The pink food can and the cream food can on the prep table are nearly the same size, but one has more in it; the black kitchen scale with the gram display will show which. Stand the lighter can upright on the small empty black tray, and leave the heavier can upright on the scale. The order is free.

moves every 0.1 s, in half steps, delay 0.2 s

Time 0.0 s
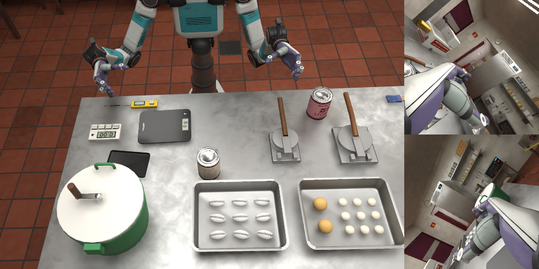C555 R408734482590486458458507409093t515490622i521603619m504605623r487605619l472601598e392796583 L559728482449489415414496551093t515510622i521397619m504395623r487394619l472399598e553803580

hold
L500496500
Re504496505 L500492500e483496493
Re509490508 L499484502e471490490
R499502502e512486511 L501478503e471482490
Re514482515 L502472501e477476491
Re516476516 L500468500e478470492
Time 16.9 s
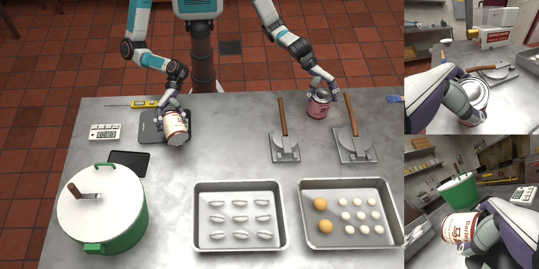C555 R456773458537549421410500457075t516505623i521595622m503596623r487605620l471602598e407771564 L605777485495580441400500509080t515500623i521402621m504408623r487409619l472407603e570772590

R501496503m502483499l500499501
L500496500
R494494501499496504500 L500482500
R490490500502492508500t500542490l500498501 L497462501
R482484497504488515500 L484432499498504499500
R475480497507484522500 L466414496500508500500
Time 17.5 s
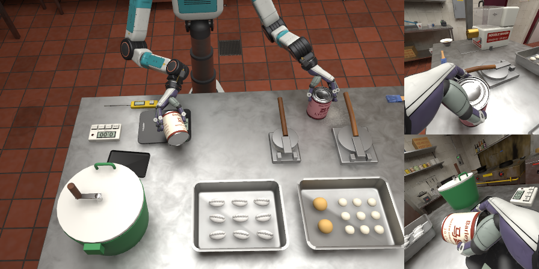C555 R455773458538550422411498455075t516505623i521595622m503596623r487606620l471602598e405770564 L605775484494581441400499509080t514500623i521402621m504408623r487409619l472407603e570772589

R473478496507482525500l500501499 L440422488500514500500e513488463
R473478496509480526500 L418440482500518500500e504492466
R472476495508480527500 L404454480500522500500e493496464
R471476497508480527500i499486502r500493502l500502499 L402458481500522500500e487498462
R472478495509480526500 L400466482500522500500e485500463
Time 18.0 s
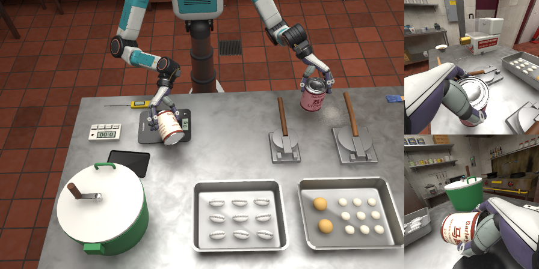C555 R449769457537564433421484441075t515505623i521595622m503596623r487606620l471601598e393762560 L589758481488581442402500520080t514500623i521402621m504408623r487409619l472407603e571770579

R472476495508478527500 L399472484500522500500e482500463
R473478496508478527500i499485502r500496501 L398480486500524500500e477502467
R472480495508480527500 L396484489500524500500e473504469
R472482495509480526500 L394490492501524503500e470504472
R471484497509480526500 L395494493501524503500t505458493r499501500e468506476
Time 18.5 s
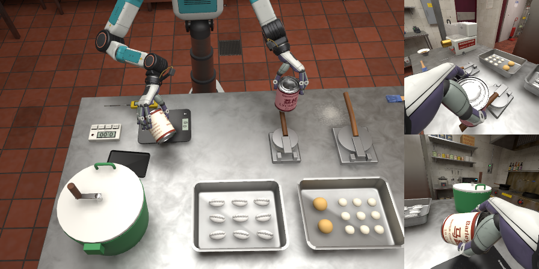C555 R441765455531578446441471425076t514505623i521595622m503596623r487603620l471603597e382751555 L561751476476581446409501541080t514500623i521402621m504408623r487409619l472407603e565770570

R469486496508480527500 L397498494500524500500e466506479
R470488494508480527500 L397504497500524500500e464508482
R470490494508480527500 L395506498500524500500e463508484
R469492496508480527500t503542490m503482500 L395508498500524500500i499514503r500499500e463506484
R469492496509480526500 L396506499500524500500e460506484
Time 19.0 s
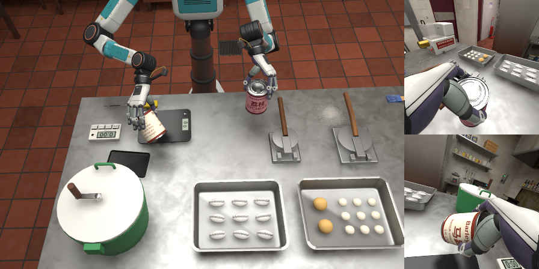C555 R433763453518589458465466413076t514505623i521595622m503596623r487602620l471603597e374741553 L532752474465581453420500560080t515500623i521402621m504408623r486409619l472407603e555772564

R469494496509480526500 L396506499500522500500t503458493r502499500e460504484
R471496497508480527500 L396508499499522502500r502501500e465500481
R469496496508480527500 L396508499501524503500e485492473
R469496496510480528500 L396508499502524501500r501503500e488486465
R470494494508480527500 L397506497500524500500r500502500e491480460
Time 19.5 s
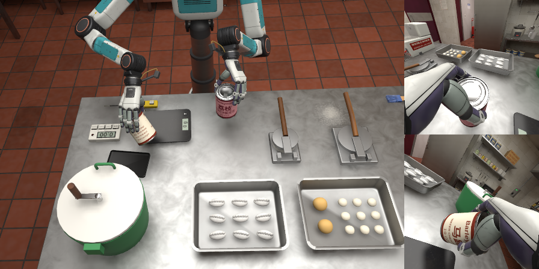C555 R424764452501595469491469405076t515505623i522595622m504596623r487602620l471603597e369732552 L502756474455581461435500576080t515500623i521401621m504408623r487408619l472407603e546772559

R472498495508480527500 L395506498500524500500r500501500e495476455
R471498497508480527500 L397506497500522500500r500499500e491472453
R471496497509480526500 L397508497501522503500e490466447
R471496497511480527500 L397506497501524503500e491460443
R469498496510480528500 L397506497500524500500r500502500e472468452
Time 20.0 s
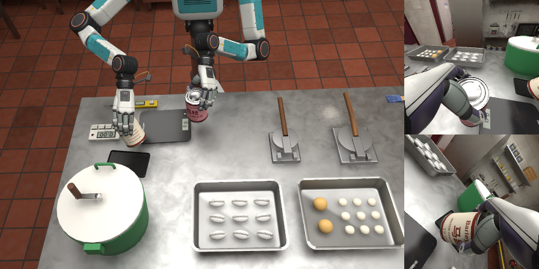C555 R415764450481595476517479404076t516505623i522595622m504596623r487602620l471603597e367725550 L472759473448581472453500588080t515500623i521401621m504408623r487408619l472407603e543765547

R472498495508480527500 L400506497500522500500e452480467
R472498498507480525500 L402510498500522500500e444486479
R475496497506482523500 L412512497500520500500r500499500e449488486
R481496499505488518500 L442518499499514502500e467496494
R488496499504492512500i497485502m501481499r500499500 L473520501e486504503
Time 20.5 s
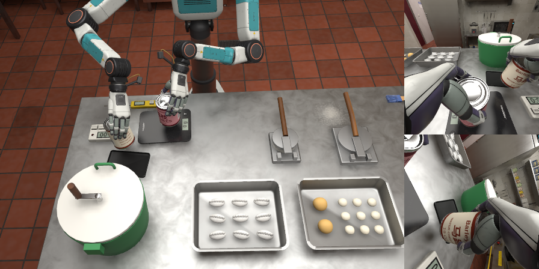C555 R406765449463590479539494408076t516505623i522595622m505596623r487602620l471603597e366721548 L444763472444581484473500596080t515500623i521401621m504408623r487409619l472407603e530759538

L493512503500502500500r500502500e495504504
R501492503501498503500 Le499500502
hold
Lr500499500
R503494502
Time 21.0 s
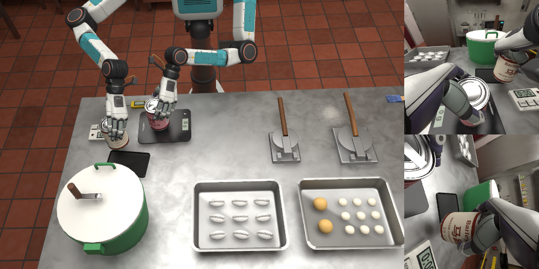C555 R403765448457588479544500410076t517505623i521596621m504597623r487602620l471603597e366720548 L437768472443581487478500598080t515500623i521401621m504408623r487409619l472407603e528759539

Rt499542490r501498500 L502494501
R502492504 Lr500502500
R504492505
hold
Lr500499500
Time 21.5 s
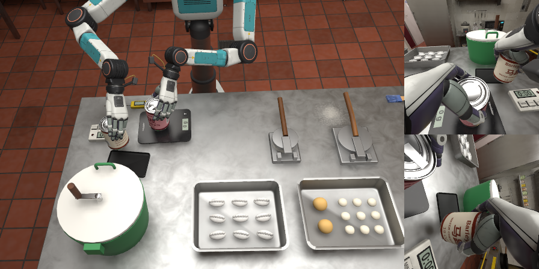C555 R403765448457588479544500410076t516505623i521596621m504597623r488601620l471603597e366720548 L438768472443581487478500597080t515500623i521401621m504408623r487408619l472407603e528759539

hold
hold
L502506504m501516499r500501500
L502518504
L503520502
L502516501t503468496i500511502m501512499l500501501
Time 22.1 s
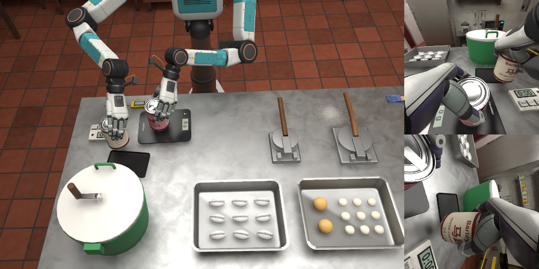C555 R403765448457588479544500410076t516505623i521596621m504597623r488600620l471603597e366720548 L438770472443581487478500598080t514499623i521401621m504408623r487408619l472407603e529760540

L502508501t501489500i500504501m500504500r500499500l500500501
Lt499500500i499500500m500499500
Lt499501500i499500500l500499499
Lt499501500m500499500r500499500
Li500499500m500499500r500498500l500497498
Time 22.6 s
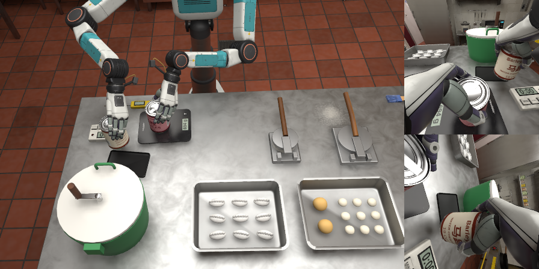C555 R403765449457588479544500410076t516505623i521596621m504597623r488600620l471603597e366720548 L438772472443581487478500598084t515502623i521399620m504406623r487407619l472407603e529761541

L501502503t499502500i500498499m500497500r500496500l501499499
Lt499507499i500494498m500493500r500494500l500492495
Lt500510499i500490495m500490500r500489500l500488492
Lt500510498i500488493m500489498r500487498l499483489
Lt501508497i500489493m500490497r500489497l499484488
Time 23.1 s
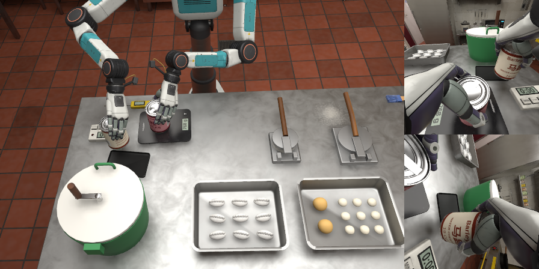C555 R403765449457588479544500410076t516505623i521596621m504597623r488600620l471603597e366720548 L438773472443581487478500598093t514508622i521393618m504400623r487400619l472400598e529761541

Lt500504497i500495496l499490492
Li500501499l499495495
Li500505502m500499499
Li500505503l500501500
Li500504503l501501501
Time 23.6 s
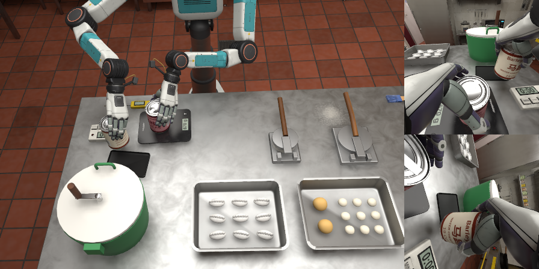C555 R403765449457588479544500410076t516505623i521596621m504597623r488600620l471603597e366720548 L438773472443581487478500597093t515515619i521386613m504390620r487389616l471384587e529761541

Li500503502l501502502
Ll501502503
Lt501500501
R502494501 L501496503t500503499i500498499m500497498r501497498l500499499
R505496493500496500500 L503482502t499506497i500494496m500493496r501494496l499496496
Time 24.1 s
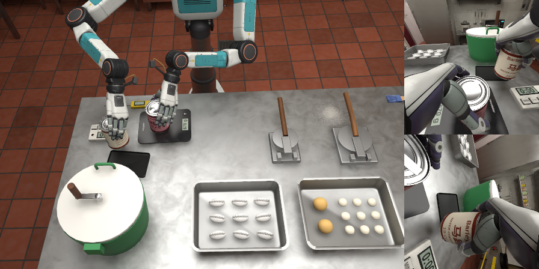C555 R403765449457588479544500410076t516505623i521596621m504597623r488600620l471603597e366720548 L438773472443581487478500597093t515516619i521390616m504390620r487389616l472387589e529761541

R511498484502490501500 L508462503m500494496l499497497
R516504470503482502500 L516438509r500496498e509484480
R524506458503476502500 L526420515500496500500t501501499l500501501e513480477
R527508450505472503500 L542418531500492500500l501502502e516488487
R528512449505470503500 L553424546502490501500l501502502e522496496
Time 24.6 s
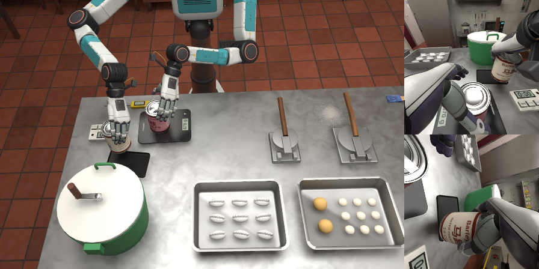C555 R406767442458588476555503416076t516505623i521596621m504597623r488600620l471603597e370721543 L441760474443581486476500597093t514521616i521385612m504383616r488383613l471384587e530758537

R524530458503476502500 L559438555502488501500l501502502e535490492
R518544471502484501500 L557446554500486500500l500502502e550470476
R507544486502492501500 L544460542501490498500l500502502e548462470
R501530498 L528474529501494498500e534468475
R501520503498500499500 L515488517e518482488
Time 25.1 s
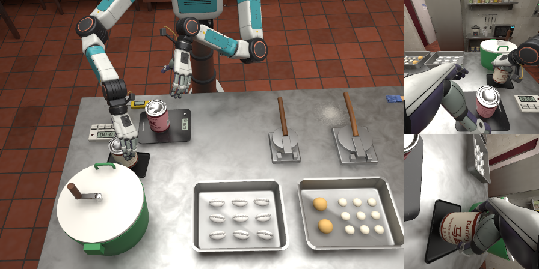C555 R412777431462588473569508428076t516506623i521596621m504597623r488601620l471603597e380723535 L455744486444580480466500594093t515521616i521384612m504383616r488383613l471387590e540753533

R501518503t499532495i499489502m501485500 Le507494497
R501510503t499511500i499496501m501495501 L502498501
R501504503500500500500t500499500i500501500m500501500r500501500 L500498500500500500500
Rl500501499
Ri500501500m500501500r500501500l500502499
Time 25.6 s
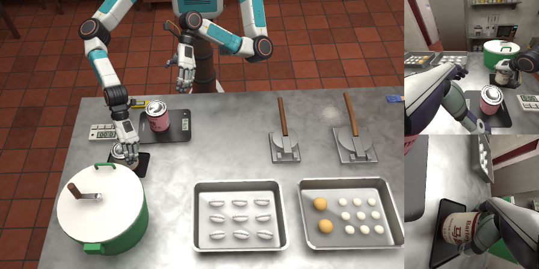C555 R412781431462588472570507428078t515503623i522596621m504597624r488601620l471603597e381725535 L457743487445581479465500594093t515521616i521384612m504383616r488383613l471388590e543751531

Rt500501500i500501500m500501500r500501500
Rt500498500i500503499m500503500r500503500l500503498
Rt500493499i499506498m500507499r500508497l500506495
Rt500487499i499509497m500510497r500513494l500508494
Rt500487498i500510495m500512495r500514491l499509492
Rt500488497i500512494m500512493r500511492l498510490
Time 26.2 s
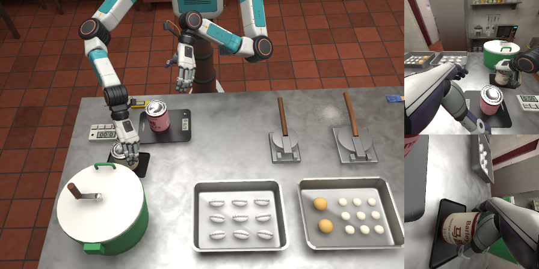C555 R412781432462588472570507428092t515497622i521603619m504605623r488610617l471610593e380725535 L457743488445581479465500594093t515521616i521384612m504383616r488383613l471388590e543751531

Rt499490496i500510493m500510493r500509493l498510489
Rt497493497m500507495
Rt497496498i500502498r500502498
Rt499499499i500499500m500501500r500499500l500500499
R500500500t502500499i500498501m500498501r500498501l500499502
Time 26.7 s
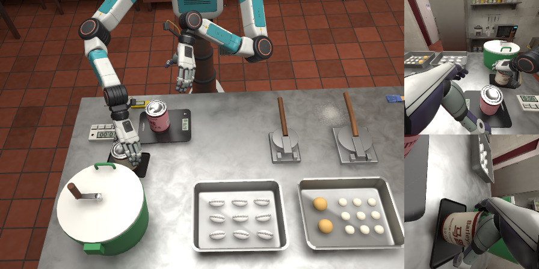C555 R412781432462588472569507428093t514482618i521616612m504619614r488623608l469622580e380725535 L457743488445581479465500594093t515521616i521384612m504383616r488383613l471388590e543751531

R498500499i500497502m500497502r500498502l501498503
Ri500497502m500497502r500497502l501498503
Rt502500500m500497502r500497503l501498503
Rm500497502r500497502l501498502
Rr500497502l501498502
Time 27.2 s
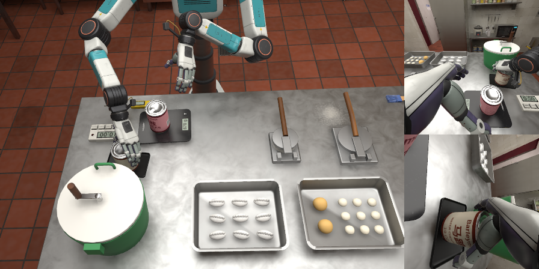C555 R411782431462588472569507428093t515482617i521612614m504616616r488620610l470619583e381725535 L457743488445581479465500594093t515521616i521384612m504383616r488383613l471388590e543751531

R502490501r500497502l501498502
R501478503r500497502l501498502
R501458503r500497502l501498503
R501436506l501498503
R495422514500502500500l501498503
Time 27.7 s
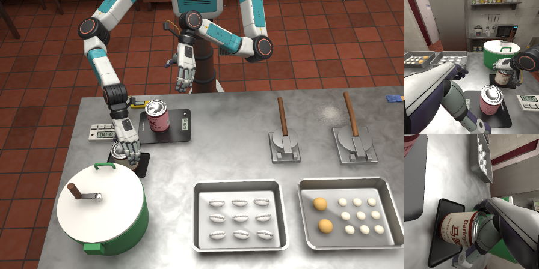C555 R411777432462588472569507428093t516482617i521612614m504614618r488615613l471616586e379723535 L457743488445581479465500594093t515521616i521384612m504383616r488383613l471388590e543751531

R485418529500508500500t499499500l500498502
R472424544500516500500l500498502
R460436558500520500500l500497502e451468539
R456448560500522500500t499500500l500497503e452466542
R459454556503520499500l500497502e460474540
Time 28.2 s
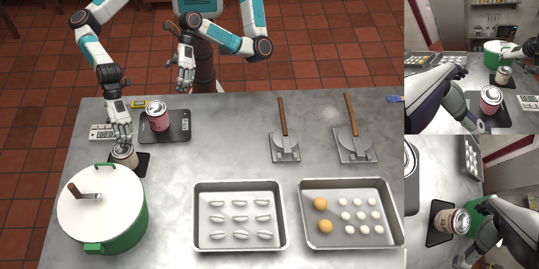C555 R406757441459588476562507422093t516481618i521612614m504614618r488614614l471613590e369715542 L457743488445581479465500594093t515521616i521384612m504383616r488383613l471388590e543751531

R467462548503516499500l500498502
R476472535500512500500
R486484520500508500500 L502500501
R494494508
hold
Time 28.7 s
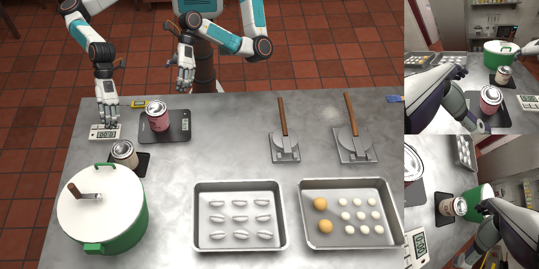C555 R398748452457588481550507414093t515482618i521612614m504614618r488614614l471610593e362711550 L457743488445581479465500594093t515521616i521384612m504383616r488383613l471388590e543751531

hold
hold
hold
hold
hold
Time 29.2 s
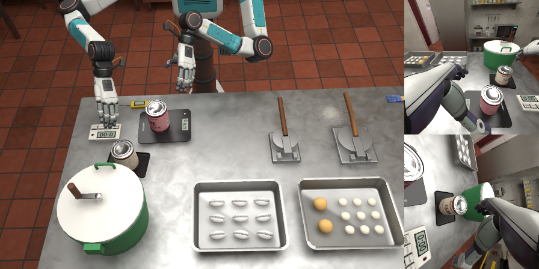C555 R398748453457588482550507414093t515482618i521612614m504614618r488614614l471610593e362710550 L457743488445581479465500594093t515521616i521384612m504383616r488383613l471388590e543751531

hold
hold
hold
hold
hold
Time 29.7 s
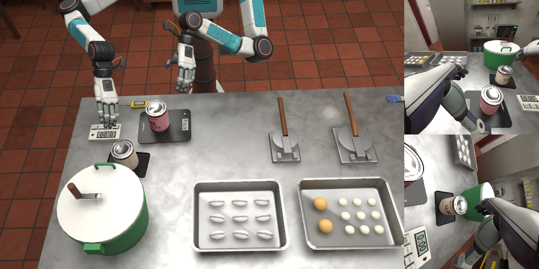C555 R398748453457588482550507414093t515482618i521612614m504614618r488614614l471610593e362710550 L457743488445581479465500594093t515521616i521384612m504383616r488383613l471388590e543751531

done
